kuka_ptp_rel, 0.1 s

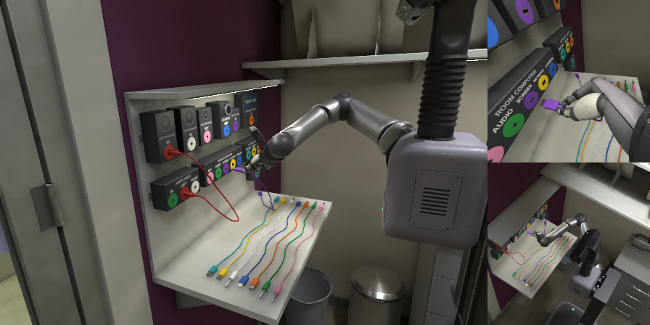R joints 118 44 61 120 52 92 12, 546 -163 220, 81 12 -57, -3 -97 -24, 0, tips 12 31 105, 14 45 106, 6 38 54, -8 36 48. Torso joints 803. Base. Camera 143 675 534, 42 -86 -30, -90 -43 -4

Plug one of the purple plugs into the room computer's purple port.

PTP_REL {A1 -0.11, A2 -1.14, A3 0.49, A4 -1.77, A5 1.57, A6 0.51, A7 -0.49}
